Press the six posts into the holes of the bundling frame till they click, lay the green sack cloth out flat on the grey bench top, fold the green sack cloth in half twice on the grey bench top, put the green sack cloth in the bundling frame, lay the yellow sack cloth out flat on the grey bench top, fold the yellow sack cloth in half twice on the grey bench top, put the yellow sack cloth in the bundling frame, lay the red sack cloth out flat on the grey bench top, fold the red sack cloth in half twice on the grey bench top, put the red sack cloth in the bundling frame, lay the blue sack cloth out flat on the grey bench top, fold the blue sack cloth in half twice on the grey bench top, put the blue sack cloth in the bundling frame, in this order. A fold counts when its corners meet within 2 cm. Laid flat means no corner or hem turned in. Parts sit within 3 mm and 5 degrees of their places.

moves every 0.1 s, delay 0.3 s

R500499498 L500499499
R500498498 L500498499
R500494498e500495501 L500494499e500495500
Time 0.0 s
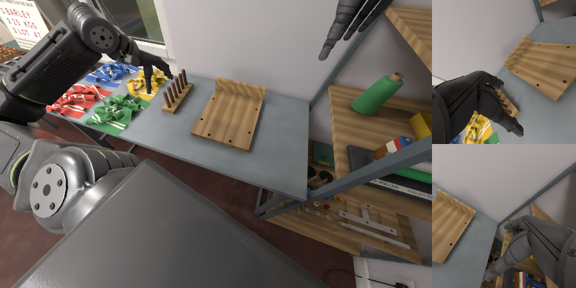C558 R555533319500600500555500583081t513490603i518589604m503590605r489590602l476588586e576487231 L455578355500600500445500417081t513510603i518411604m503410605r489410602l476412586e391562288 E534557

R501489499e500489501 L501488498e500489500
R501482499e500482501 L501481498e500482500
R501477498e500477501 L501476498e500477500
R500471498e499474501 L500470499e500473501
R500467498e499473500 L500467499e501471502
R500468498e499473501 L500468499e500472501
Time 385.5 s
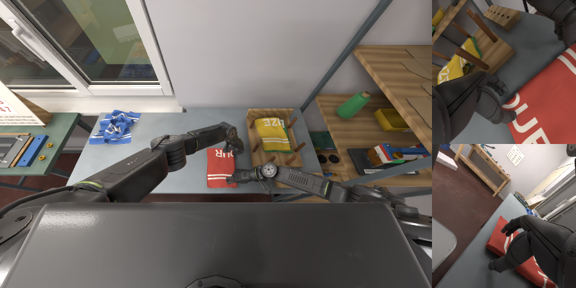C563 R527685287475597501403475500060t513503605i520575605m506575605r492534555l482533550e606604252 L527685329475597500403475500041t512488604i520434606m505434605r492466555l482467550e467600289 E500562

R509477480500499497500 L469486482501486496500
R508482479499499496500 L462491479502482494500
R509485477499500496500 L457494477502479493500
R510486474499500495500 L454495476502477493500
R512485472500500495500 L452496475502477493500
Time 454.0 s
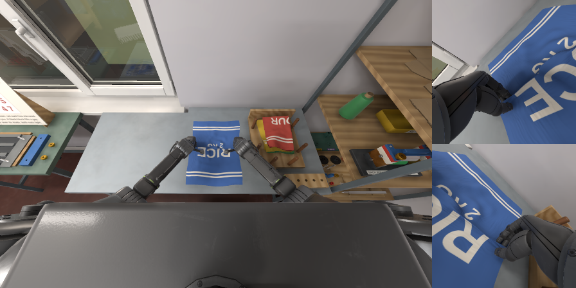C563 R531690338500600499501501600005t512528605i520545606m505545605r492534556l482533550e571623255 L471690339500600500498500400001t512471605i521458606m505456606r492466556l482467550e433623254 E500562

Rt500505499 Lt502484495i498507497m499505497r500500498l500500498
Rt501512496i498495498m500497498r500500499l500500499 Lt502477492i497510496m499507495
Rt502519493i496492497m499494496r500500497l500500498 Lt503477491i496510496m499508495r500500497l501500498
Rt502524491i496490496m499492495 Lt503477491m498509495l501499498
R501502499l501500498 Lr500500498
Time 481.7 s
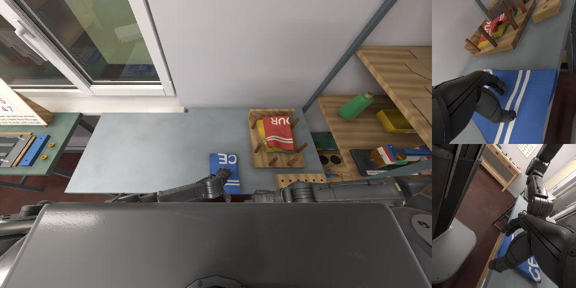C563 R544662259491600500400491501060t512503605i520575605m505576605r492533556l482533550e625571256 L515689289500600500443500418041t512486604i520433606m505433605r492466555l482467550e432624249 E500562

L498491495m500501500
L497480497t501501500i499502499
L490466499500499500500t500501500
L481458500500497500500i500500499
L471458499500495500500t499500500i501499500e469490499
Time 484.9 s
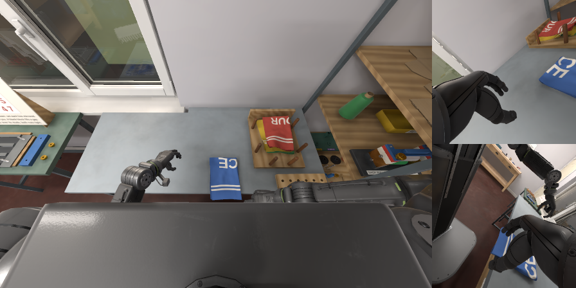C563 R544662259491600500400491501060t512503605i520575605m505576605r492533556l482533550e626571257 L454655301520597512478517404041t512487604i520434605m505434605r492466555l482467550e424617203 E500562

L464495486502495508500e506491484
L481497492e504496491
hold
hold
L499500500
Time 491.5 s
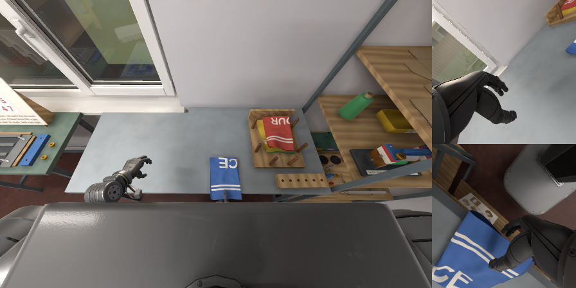C563 R514695273501526597500597474056t513505605i520573605m505574605r492533556l482533550e572624218 L428653294503598520486520403041t512487604i520434605m505434605r492466555l482467550e428610190 E500562

R501498499t500504500i500495500m500495500
R501498499t500504500i500495500m500495500
R500498499t500504500i500495500m500495500
R500498499t500504500i500495500m500495500
R500498499t500504500i500495500m500495500
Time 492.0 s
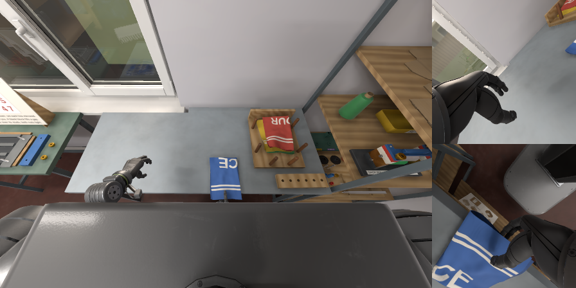C563 R514694273501526597500597474041t513511605i520564605m505565605r492533556l482533550e572624218 L428653294503598520486520403041t512487604i520434605m505434605r492466555l482467550e428610190 E500562

R500498499t500505500i500495500m500495500
R500498499t500505500i500495500m500495500
R500498499t500505500i500495500m500495500
R501498499t500505500i500495500m500495500
R501498499t500505500i500495500m500495500
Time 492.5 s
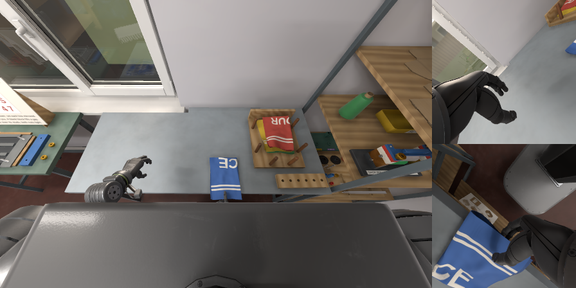C563 R514693273501526597500597474027t513518605i520556605m505557605r492533556l482533550e572624217 L428653294503598520486520403041t512487604i520434605m505434605r492466555l482467550e428610190 E500562

R501498500t500505500i500495500m500495500
R500498500t500505500i500495500m500495500
R500498500t500506500i500495500m500495500
R500498499t500506500i500495500m500495500
R501498499t500506500i500494500m500495500
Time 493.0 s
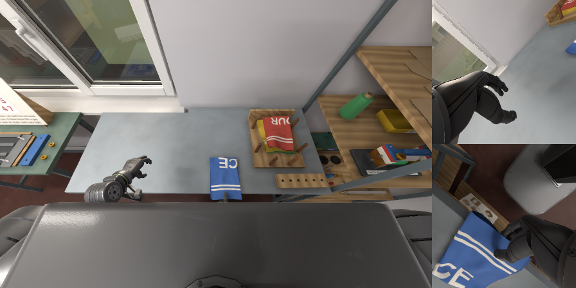C563 R514693272501526597500597474014t513524605i520550605m505551605r492533556l482533550e573624217 L428653294503598520486520403041t512487604i520434605m505434605r492466555l482467550e428610190 E500562

Rt500506500i500494500m500495500
R501499500t500507499i500493498m500494499
Rt500508499m500494499
Rt500509497i499497499m500497498
R500500500t501517495i497494498m499493497r500501498l500501499
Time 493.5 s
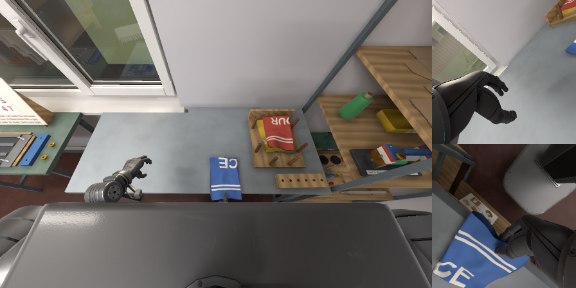C563 R514692272501526597500597474003t513528606i520543606m505544606r492533556l482533550e573624217 L428653294503598520486520403041t512487604i520434605m505434605r492466555l482467550e428610190 E500562

Rt502524491i496490496m498490494r500500497l501500498
Rt502525490i496488495m498489494l501500498
Rr500500498l501500498
Rr500500498l500500498
Rr500500498l500500498
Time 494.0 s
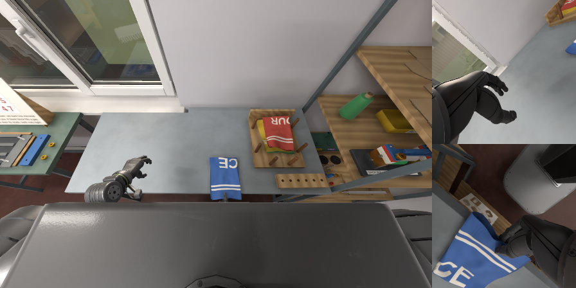C563 R514692272501526597500597474002t512529606i520542606m503543606r492534553l483533548e573624217 L428653294503598520486520403041t512487604i520434605m505434605r492466555l482467550e428610190 E500562

Rr500500498l500500498
R502492504r500500498l500500498
R505481509r500500498
R509467517r499500498l500501498
R512456523r499501498
R513449529501500501500
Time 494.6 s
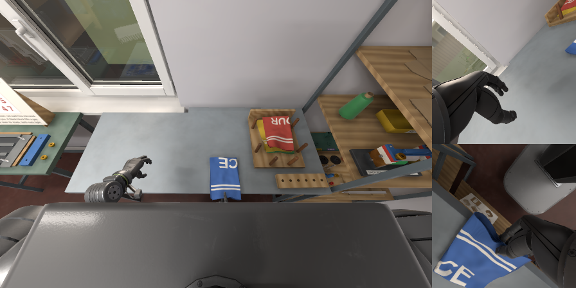C563 R514690273501526597500597474002t511529606i520542606m501543606r492534550l482533545e573624217 L428653294503598520486520403041t512487604i520434605m505434605r492466555l482467550e428610190 E500562

R514448534r500501499l500501499e515495500
R515450540502500500500r500501499e506497495
R516454544503500500500e500499496
R516456547505500500500r500501499e496502500
R515459548505500500500r500501500e495503507
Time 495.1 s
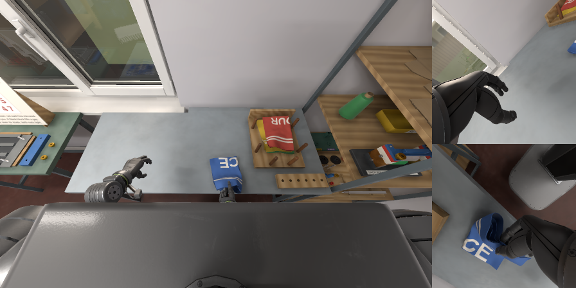C563 R519670285500526596499596474001t511529606i520542606m501543606r492535547l482535543e581622217 L428653294503598520486520403041t512487604i520434605m505434605r492466555l482467550e428610190 E500562

R515460549505500500500e491505510
R515460549505500500500e490506515
R517460548505501499500e487507515
R519459546505501499500e490506520
R522457544506501500500e497504525
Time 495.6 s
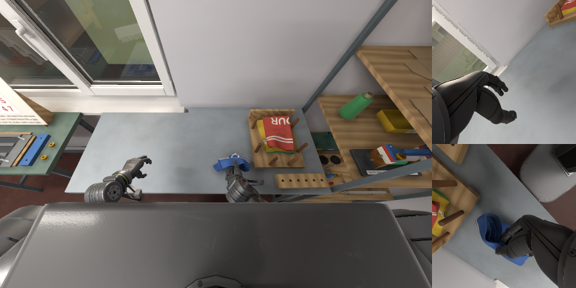C563 R525654303500521598499598479001t511529606i520542606m501543606r492536547l482535543e580622219 L428653294503598520486520403041t512487604i520434605m505434605r492466555l482467550e428610190 E500562

R524456540506502500500e504501529
R528456538506502500500e509499531
R531457538505502500500
R534462539505503500500
R537467541505504500500
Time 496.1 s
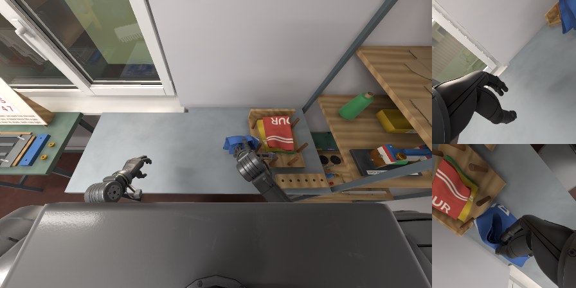C563 R534636322501514599499599486001t511529606i520542606m501543606r492536547l482535543e577624228 L428652294503598520486520403041t512487604i520434605m505434605r492466555l482467550e428610190 E500562

R540475542505505500500
R542481544504506499500
R543486545503506499500
R544488545503507499500
R544489545502507500500
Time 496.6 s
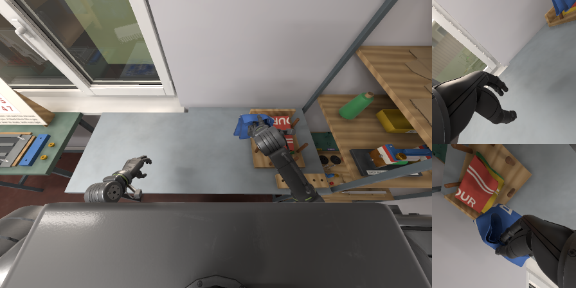C563 R548622339506508600499600492001t511529606i520542606m501543606r492536547l482535543e583622242 L428652294503598520486520403041t512487604i520434605m505434605r492466555l482467550e428610189 E500562

R544490545502508500500
R544493546501509500500
R543497546500510500500
R540505544498510501500
R535517539497509501500
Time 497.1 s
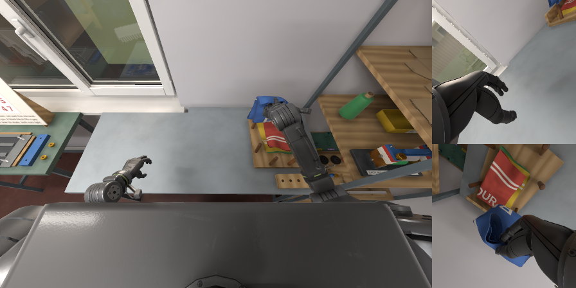C563 R569617361518504598499600496001t511529606i520542606m501543606r492536547l482535543e588616257 L428652294503598520486520403041t512487604i520434605m505434605r492466555l482467550e428610189 E500562

R525529528497507501500e490496518
R515540515498503500500e491502505
R508545500497498501500e496505493
R506547489495494501500
R507545479492492502500
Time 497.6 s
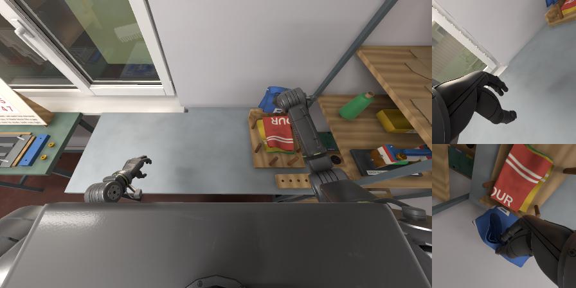C563 R583624376529507596497600493001t511529606i520542606m501543606r492536547l482535543e586612267 L428652294503598520486520403041t512487604i520434605m505434605r492466555l482467550e428610189 E500562

R509542473490491502500
R509537468488491502500
R509533465486491502500
R508530463484491502500
R508529461483491502500e528488483
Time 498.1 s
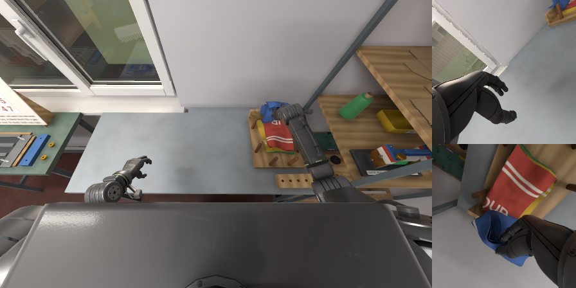C563 R586643369519518597496598482001t511529606i520542606m501543606r492536547l482535543e591613259 L428653294503598520486520403041t512487604i520434605m505434605r492466555l482467550e428610189 E500562

R507528461483492502500e526487486
R506527462482493502500e523486489
R504527464482494502500e521485494
R503526466481494501500e518484499
R502526468481495501500e517483505
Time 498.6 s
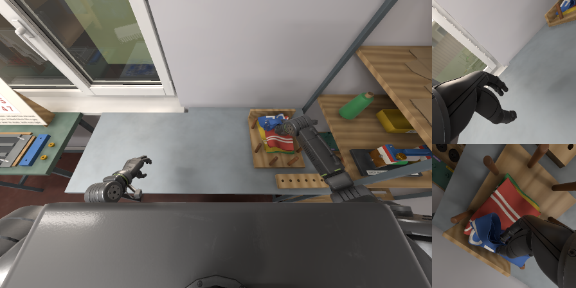C563 R588657353507541591497591459001t511529606i520542606m501543606r492536547l482535543e601609252 L427652294503598520486520403041t512487604i520434605m505434605r492466555l482467550e428610189 E500562

R501524470480496501500e515482510
R501521474481497501500e512483513
R501517480483498500500e508486515
R501511486487499500500e504490513
hold
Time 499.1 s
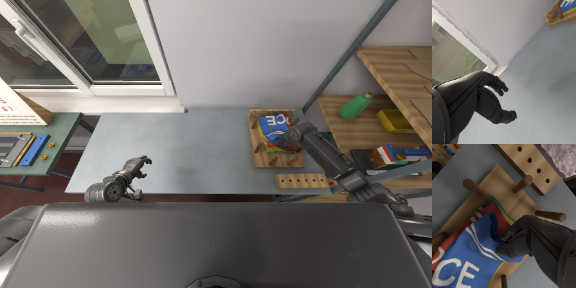C563 R589668340500563577499577437001t512529606i520543606m501543606r492536547l482535543e608602254 L427653294503598520486520403041t512487604i520434605m505434605r492466555l482467550e428610189 E500562

hold
R499500499
R499500499
hold
hold
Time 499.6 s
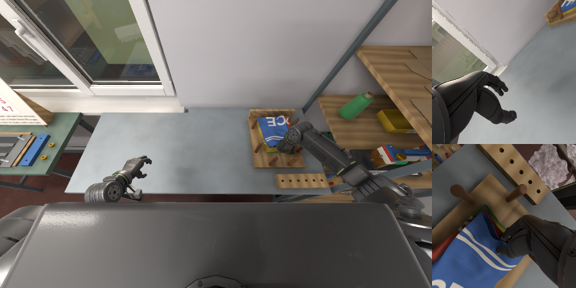C563 R589671336499572570500570428001t512530606i520543606m501543606r492536547l482535543e609600257 L427653294503598520486520403041t512487604i520434605m505434605r492466555l482467550e428610189 E500562

hold
R499499498
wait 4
Rt503521492i497491496m503492495
Rt502508497i499502500m504502498r500500501l500500502e502497502
R500498499t501492499i501514500m502514500r500498506l501498506
R500498499t500486499i500518499m502515499r500498507l500499504
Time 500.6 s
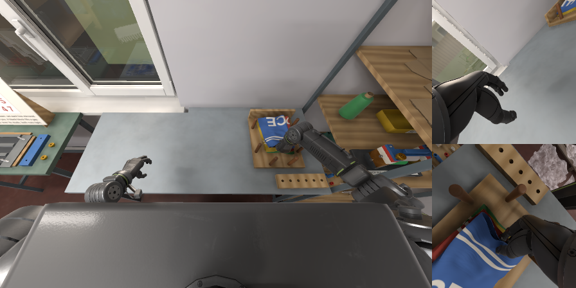C563 R589672336499572570500570428001t512530606i520543606m501543606r492536547l482535543e609600257 L427653294503598520486520403041t512487604i520434605m505434605r492466555l482467550e428610189 E500562

Rt500483500i499517499m501517500
Rt500491500i499509499m501509500r500500503l500500501
Rm500504500
Rl500500501
Ri500499500l500500501
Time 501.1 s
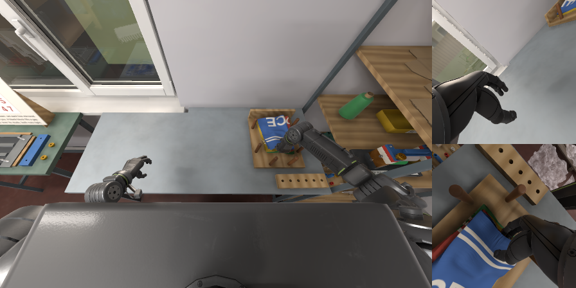C563 R589671336499572570500570428032t512517605i520562605m505561605r492534554l482534547e610599257 L427653294503598520486520403041t512487604i520434605m505434605r492466555l482467550e428610189 E500562

Rl500500501e502496503
R500498499
Rl500500501
R500498499
R499498499
R499495494497500500500
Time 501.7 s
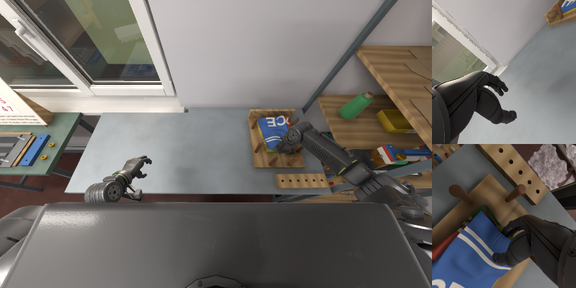C563 R589671336499572570500570428034t513516605i520562605m505563605r492534555l482533549e610598258 L427653294503598520486520403041t512487604i520434605m505434605r492466555l482467550e428610189 E500562

R499490485493500499500e509488502
R499478479492500499500e518476501
R499464479497500499500e526466497
R495453483503500500500
R486448489509500500500
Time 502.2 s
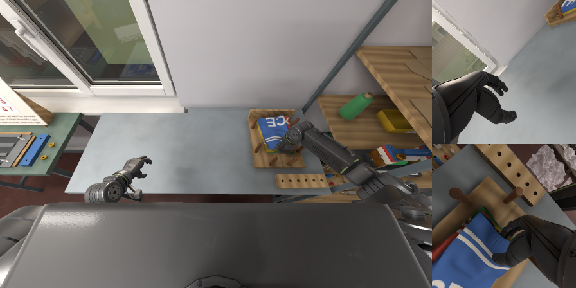C563 R589669333500575567500567425034t513516605i520562605m505563605r492534555l482533550e613595258 L427653294503598520486520403041t512487604i520434605m505434605r492466555l482467550e428610189 E500562

R476448495513500501500
R465452500515500501500
R458457502516500501500
R453463503516500500500e496501509
R454469502515500500500e494502514
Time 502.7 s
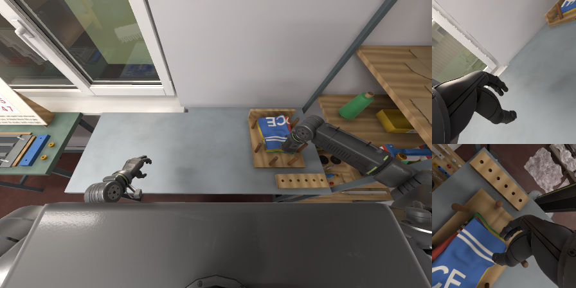C563 R584650328500569572501572431034t513516605i520562605m505563605r492534555l482533550e621584255 L427652294503598520486520403041t512487604i520434605m505434605r492466555l482467550e427610189 E500562

R460476502512500500500e493501516
R471483501509500501500e495500513
hold
R493496499
hold
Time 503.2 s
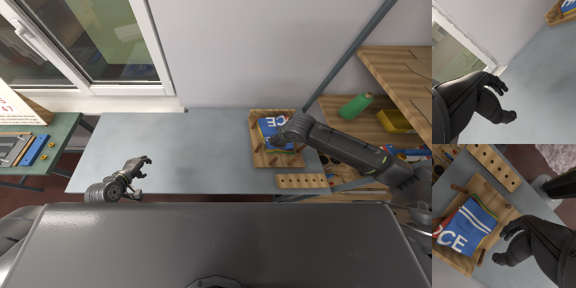C563 R568636330500554584501584446034t513516605i520562605m505563605r492534555l482533550e620584258 L428652294503598520486520403041t512487604i520434605m505434605r492466555l482467550e428610189 E500562

hold
hold
B501500504
B503499517
B506498535
B509497550
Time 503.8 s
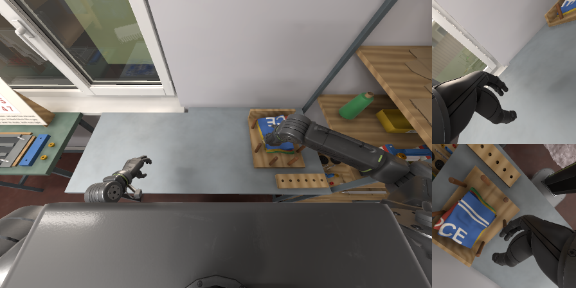C563 R563634330500550587500587450034t513516605i520562605m505563605r492534555l482533550e619584261 L427652294503598520486520403041t512487604i520434605m505434605r492466555l482467550e428610189 E500562

B511496560
B512495564
B512496563
B510497554
B508498541
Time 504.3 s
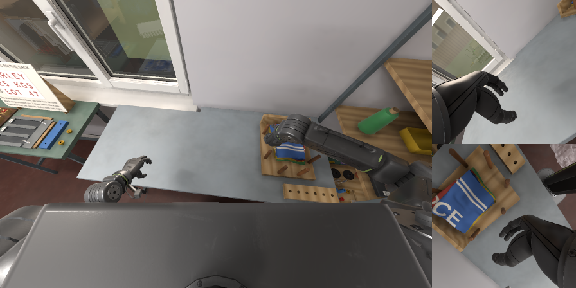C563 R564634330500550587500587450034t513516605i520562605m505563605r492534555l482533550e618584264 L428652294503598520486520403041t512487604i520434605m505434605r492466555l482467550e429610188 E500562

B504498523
hold
hold
hold
hold
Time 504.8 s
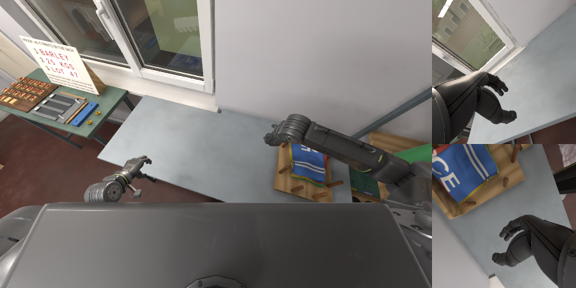C563 R564634329500550586500586450034t513516605i520562605m505563605r492534555l482533550e619584259 L428653294503598520486520403041t512487604i520434605m505434605r492466555l482467550e428610188 E500562

hold
hold
hold
hold
R500499500500501500500
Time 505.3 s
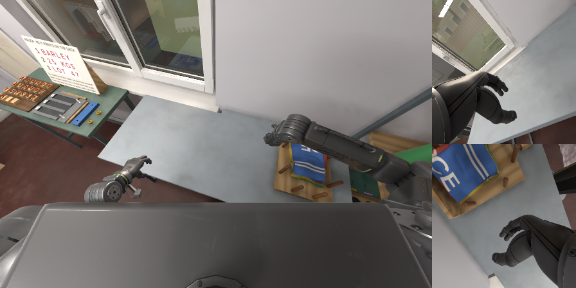C563 R564634330500550586500586450034t513516605i520562605m505563605r492534555l482533550e619584260 L428652294503598520486520403041t512487604i520434605m505434605r492466555l482467550e428610189 E500562

R503500503500505503500
R509500510500513507500e499504498
R518501517501524512500e498508495
R528502524501535518500e496512493
R539505527501546524500e496514490
R551507529501557531500e495517487
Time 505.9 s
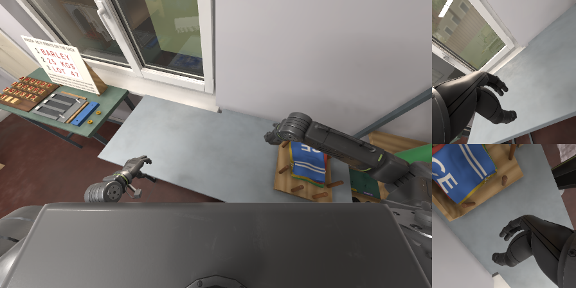C563 R566634333507550586488586451034t513516605i520562605m505563605r492534555l482533550e619585260 L428652294503598520486520403041t512487604i520434605m505434605r492466555l482467550e428610189 E500562

R564510525500567536500e495519483
R576514519500575541500e494520479
R587519508500581544500e494520475
R596523495500585547500e494520471
R602526480500588548500e494518468
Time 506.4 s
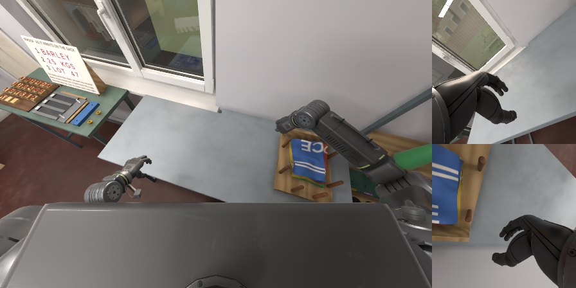C563 R590638343546564562425565490034t513516605i520562605m505563605r492534555l482533550e616592254 L428652294503598520486520403041t512487604i520434605m505434605r492466555l482467550e428610189 E500562

R604529465501588547500e494516466
R601529452503585545500e495514464
R595528443504579541500
R586525438505572536500
R573521439505562530500
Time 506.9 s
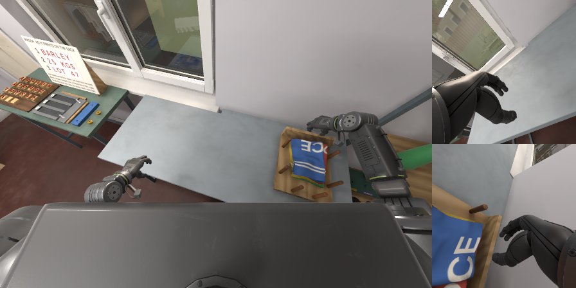C563 R630650334529595505448512585034t513516605i520562605m505563605r492534555l482533550e614600242 L427652294503598520486520403041t512487604i520434605m505434605r492466555l482467550e427610189 E500562

R558517445504551523500
R542512457504537516500
R525507472502523509500
R512503486501511504500
hold
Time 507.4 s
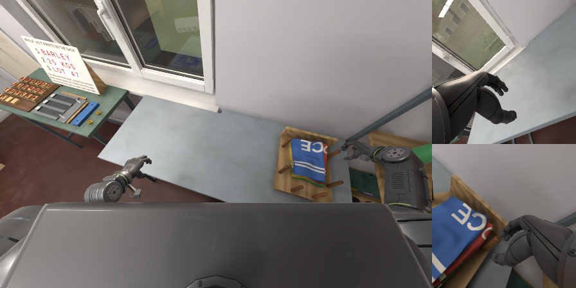C563 R658659311487599504529500596034t513516605i520562605m505563605r492534555l482533550e612603231 L427652294503598520486520403041t512487604i520434605m505434605r492466555l482467550e427610190 E500562

hold
hold
hold
hold
hold
R498499500
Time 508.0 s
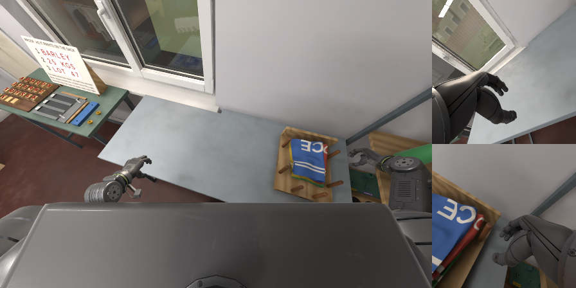C563 R661660308484598507538500592034t513516605i520562605m505563605r492534555l482533550e611603230 L427652294503598520486520403041t512487604i520434605m505434605r492466555l482467550e427610190 E500562

hold
hold
R499499500
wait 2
R499511500t500496500i500505500m500504500
R500525500t500490500i500510500m500510500
R500542500500501500500t500485500i500515500m500514500
R500552500t500483500i500517500m500517500
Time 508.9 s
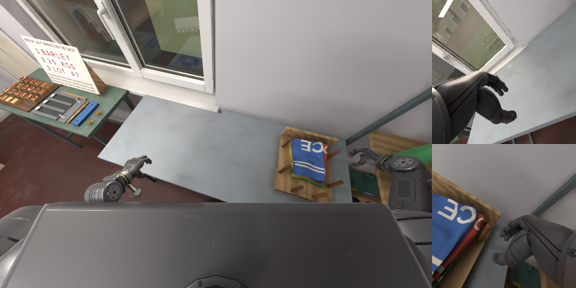C563 R661661308484598507538500592036t513515605i520563605m505564605r492534555l482533550e611603230 L427652294503598520486520403041t512487604i520434605m505434605r492466555l482467550e427610190 E500562

R499553500t500483499i500514500m500517500
R498548500t500488499i500509500m500512500
R499539500i500504500m500507500
R498530500i500504499
R497518501e505481539
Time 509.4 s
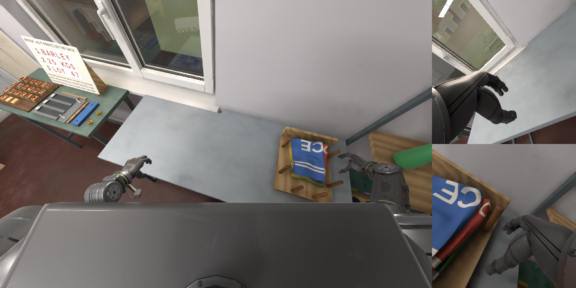C563 R661680308483598507539500592081t512492604i520586605m505587605r492534555l482533550e608606243 L427652294503598520486520403041t512487604i520434605m505434605r492466555l482467550e427610189 E500562

R496508501e503487522
Re501495508
hold
hold
hold
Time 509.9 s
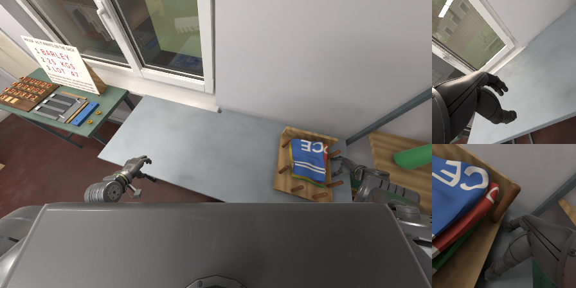C563 R661688308484598507539500592081t512490603i520589604m505590606r492534555l482533550e609600257 L427652294503598520486520403041t512487604i520434605m505434605r492466555l482467550e427610189 E500562

hold
R492499502500500499500
R481499504500499499500
R468500505e482532450
R461499506
R457500508501500501500
